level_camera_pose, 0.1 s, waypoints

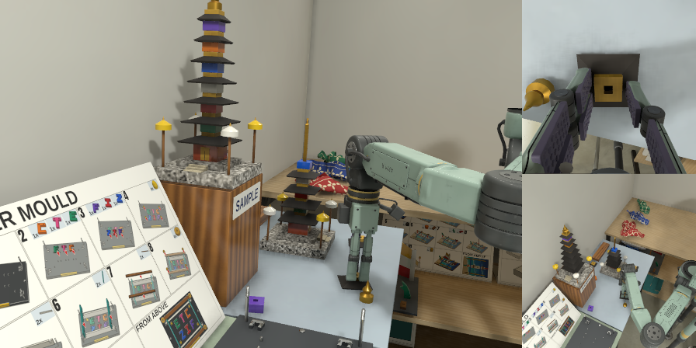R 219 392 937, 0 100 0, 1 0 100, 34. Base. Camera 427, 1 21 98, 100 -5 0
R555598484500600500501500600034 B500500500

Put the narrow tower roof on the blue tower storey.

R555599484500600500500500600034
